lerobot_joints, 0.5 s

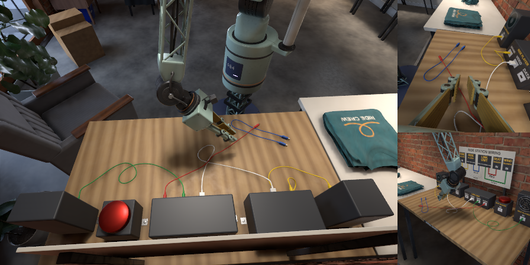R joints -14 48 112 -134 -54 20, 575 335 104, -46 49 -74, 72 70 2, 23. Torso joints 154. Camera 983 574 770, -40 -42 -82, -71 70 -1
{"j1.pos": -13.6, "j2.pos": 48.2, "j3.pos": 111.5, "j4.pos": -134.1, "j5.pos": -54.2, "j6.pos": 20.2, "grip.pos": 13, "t1.pos": 153.8}

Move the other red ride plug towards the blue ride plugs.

{"j1.pos": -24.9, "j2.pos": 48.8, "j3.pos": 114.2, "j4.pos": -149.8, "j5.pos": -55.9, "j6.pos": 12.4, "grip.pos": 13, "t1.pos": 153.7}
